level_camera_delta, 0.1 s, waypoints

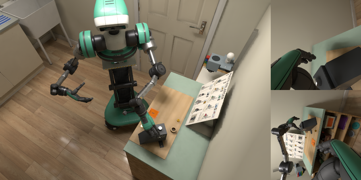R -371 961 700, 91 -16 38, 39 65 -65, 96, tips 15 -12 123, 21 106 124, 4 106 125, -13 107 122, -28 104 102. L 63 1057 461, 49 87 8, -16 0 99, 96, tips 15 12 123, 21 -104 125, 4 -107 125, -12 -107 122, -28 -104 102. Base. Camera 2064, -3 81 59, 100 4 0

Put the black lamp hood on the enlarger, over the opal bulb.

R500500500500501500500t500500500i500500500 L505510502499500501500t500500501i500498500m500500500r500500500l500500500 B500500500
